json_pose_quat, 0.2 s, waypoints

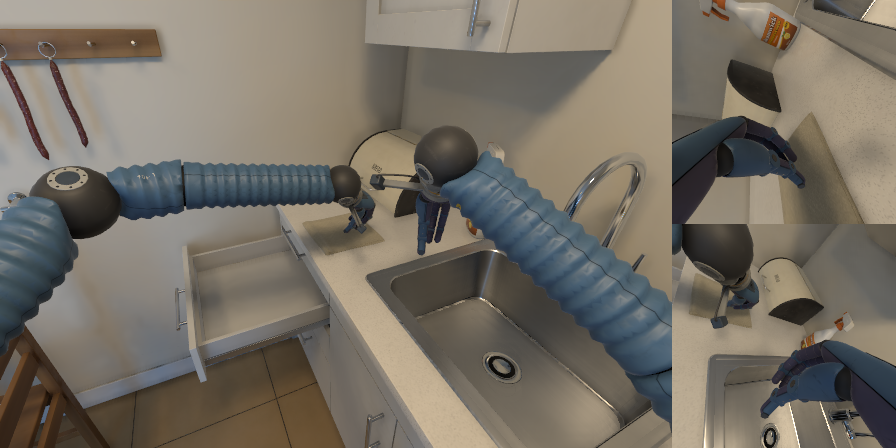R 815 -138 1089, 0 0 -100, 100 0 0, 29, tips 15 20 144, 23 63 142, 6 64 142, -10 65 137. L 1014 80 963, 25 37 -90, -88 48 -5, 18, tips 15 -27 145, 23 -59 142, 6 -62 141, -10 -61 137. Camera 241 -167 1457, 80 31 -51, 36 -93 0
{"right": {"position": [0.815, -0.138, 1.089], "rotation": [0.001, -0.707, -0.707, 0.001], "gripper": 0.029, "thumb": [0.015, 0.020, 0.144], "index": [0.023, 0.063, 0.142], "middle": [0.006, 0.064, 0.142], "ring": [-0.010, 0.065, 0.137]}, "left": {"position": [1.014, 0.080, 0.963], "rotation": [0.205, -0.503, 0.834, 0.095], "gripper": 0.018, "thumb": [0.015, -0.027, 0.145], "index": [0.023, -0.059, 0.142], "middle": [0.006, -0.062, 0.141], "ring": [-0.010, -0.061, 0.137]}}

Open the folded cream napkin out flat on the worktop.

{"right": {"rotation": [0.000, -0.707, -0.707, 0.001], "thumb": [0.015, 0.019, 0.144], "index": [0.023, 0.064, 0.142], "ring": [-0.010, 0.064, 0.137]}, "left": {"position": [1.025, 0.067, 0.963], "rotation": [0.154, -0.555, 0.813, 0.083], "gripper": 0.027, "thumb": [0.015, -0.020, 0.144], "index": [0.023, -0.063, 0.143], "ring": [-0.010, -0.063, 0.137]}}
